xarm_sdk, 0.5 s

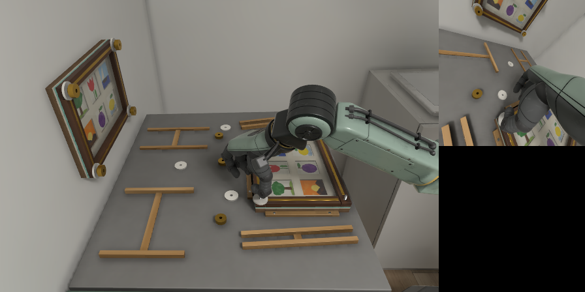R 666 240 835, 2 0 -100, 95 -32 2, 26, tips 22 25 129, 22 88 130, 8 52 89, -13 49 80. Base. Camera 416 686 1306, 47 -66 -58, -83 -55 -4
arm.set_servo_cartesian([665.9, 239.6, 834.9, 179.1, -0.2, 71.5])
arm.set_gripper_position(192)
arm.move_thumb(21.9, 24.9, 128.5)
arm.move_index(22.1, 88.0, 129.9)
arm.move_middle(8.2, 52.1, 89.4)
arm.move_ring(-13.4, 48.6, 79.8)
base.move(0.0, 0.0, 0.0)

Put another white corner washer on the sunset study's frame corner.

arm.set_servo_cartesian([703.4, 241.4, 810.9, 178.5, 0.0, 61.7])
arm.set_gripper_position(191)
arm.move_thumb(22.1, 24.8, 128.5)
arm.move_index(21.8, 88.0, 129.8)
arm.move_middle(8.2, 52.0, 89.5)
arm.move_ring(-13.4, 48.6, 79.5)
base.move(-0.1, 0.0, 0.0)
